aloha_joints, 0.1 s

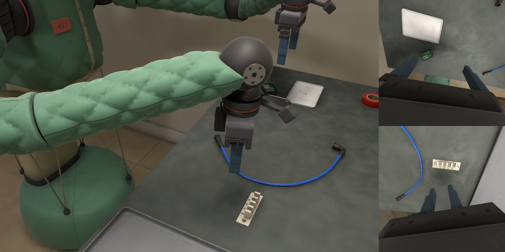R joints 85 46 -74 86 -94 103 -160, 882 -330 105, 0 0 -100, 34 -94 0, 30. L joints 80 27 -59 88 79 -116 56, 858 106 169, 0 0 -100, 0 -100 0, 110. Torso joints 488. Camera 1052 -849 560, -38 73 -57, 88 47 1
[1.404, 0.474, -1.029, 1.533, 1.377, -2.019, 0.972, 1.00, 1.491, 0.805, -1.287, 1.507, -1.649, 1.790, -2.798, 0.27, 0.488]

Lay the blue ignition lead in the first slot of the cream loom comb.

[1.404, 0.473, -1.029, 1.533, 1.377, -2.019, 0.972, 1.00, 1.491, 0.705, -1.303, 1.406, -1.675, 1.770, -2.863, 0.27, 0.488]
